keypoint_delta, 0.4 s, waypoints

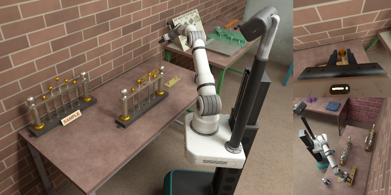R 131 782 1860, -52 65 56, 73 0 68, 31. Base. Camera 1864, 1 58 81, 100 -1 0

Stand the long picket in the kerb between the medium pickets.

R501496500521500520476501479 B501500500
